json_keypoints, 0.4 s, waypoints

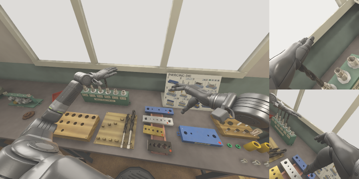R 416 -54 304, 18 45 -87, 66 60 45, 96, tips 15 -12 123, 21 106 124, 4 106 125, -13 107 122, -28 104 102. L 544 420 218, 49 -7 -87, -85 17 -50, 30, tips 56 -104 74, 27 -144 97, 4 -153 102, -17 -144 98, -40 -122 86. Base. Head 21 41. Camera 67 29 626, 70 28 -65, 36 -93 0
{"right": {"points": [394.4, -108.0, 408.7, 378.1, -89.1, 277.8, 454.7, -19.1, 329.7], "thumb": [14.9, -12.0, 123.1], "index": [21.1, 105.6, 124.2], "middle": [4.0, 106.3, 125.3], "ring": [-12.5, 106.7, 121.6], "little": [-28.1, 104.4, 102.2]}, "left": {"points": [484.8, 428.9, 321.6, 522.8, 424.5, 205.2, 565.1, 416.0, 230.0], "thumb": [55.6, -103.8, 74.3], "index": [26.6, -143.7, 96.5], "middle": [4.4, -153.3, 101.9], "ring": [-17.3, -144.5, 97.8], "little": [-40.1, -122.5, 85.6]}, "base": [0.0, 0.0, 0.000], "head": [0.373, 0.711]}

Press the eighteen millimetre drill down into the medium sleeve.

{"right": {"points": [396.4, -106.3, 408.2, 379.9, -87.4, 277.3, 456.6, -17.4, 329.1]}, "left": {"points": [484.5, 428.5, 324.2, 522.4, 421.8, 207.9, 564.3, 413.7, 232.5], "thumb": [55.6, -103.4, 74.7], "index": [26.5, -143.3, 97.3], "middle": [4.7, -153.1, 101.6], "ring": [-17.2, -144.5, 97.8]}, "base": [0.0, -0.2, 0.000], "head": [0.375, 0.711]}
